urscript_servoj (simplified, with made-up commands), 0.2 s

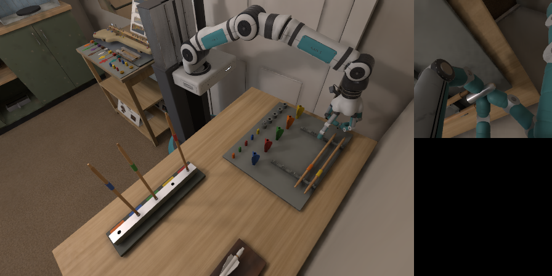R joints -5 54 52 -4 67 9, 799 49 41, 12 -5 -99, 99 -5 12, 10, tips 0 -13 133, 102 -33 138, 8 11 132, -7 11 133, -101 -33 138. Torso joints 530. Base. Camera 837 -693 718, -49 42 -76, 74 66 -11
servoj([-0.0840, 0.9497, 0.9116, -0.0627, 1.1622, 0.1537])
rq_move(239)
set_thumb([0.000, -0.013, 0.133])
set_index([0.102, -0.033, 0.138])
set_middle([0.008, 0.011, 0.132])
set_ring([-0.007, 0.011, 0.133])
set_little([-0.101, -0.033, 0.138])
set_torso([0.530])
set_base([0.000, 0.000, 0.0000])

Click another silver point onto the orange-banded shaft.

servoj([-0.0798, 0.9770, 0.9043, -0.0541, 1.1293, 0.1489])
rq_move(255)
set_thumb([0.000, -0.009, 0.131])
set_index([0.102, -0.032, 0.138])
set_middle([0.007, 0.009, 0.130])
set_ring([-0.006, 0.009, 0.131])
set_base([0.000, 0.000, 0.0006])
